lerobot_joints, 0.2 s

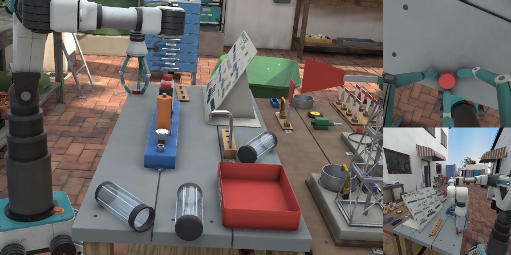R joints 93 13 -96 96 -94 84 26, 444 94 15, 0 0 -100, -55 -84 0, 45, tips 0 -29 200, 25 15 199, -25 14 199. Torso joints 282. Base. Camera -129 -1680 574, 40 85 -36, 91 -40 6
{"j1.pos": 92.5, "j2.pos": 13.4, "j3.pos": -95.7, "j4.pos": 96.0, "j5.pos": -93.7, "j6.pos": 83.8, "j7.pos": 26.2, "grip.pos": 26, "thumb_x.pos": 0.0, "thumb_y.pos": -29.3, "thumb_z.pos": 199.7, "index_x.pos": 25.2, "index_y.pos": 14.7, "index_z.pos": 199.3, "middle_x.pos": -25.1, "middle_y.pos": 14.4, "middle_z.pos": 199.3, "t1.pos": 282.1, "forward.pos": 0.0, "left.pos": 0.0, "turn_left.pos": 0.0}

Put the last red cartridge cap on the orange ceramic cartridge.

{"j1.pos": 92.5, "j2.pos": 13.4, "j3.pos": -95.7, "j4.pos": 96.0, "j5.pos": -93.7, "j6.pos": 83.8, "j7.pos": 26.2, "grip.pos": 23, "thumb_x.pos": 0.0, "thumb_y.pos": -23.3, "thumb_z.pos": 199.7, "index_x.pos": 21.2, "index_y.pos": 11.7, "index_z.pos": 199.2, "middle_x.pos": -20.1, "middle_y.pos": 11.4, "middle_z.pos": 199.3, "t1.pos": 282.2, "forward.pos": 0.1, "left.pos": 0.1, "turn_left.pos": 0.0}
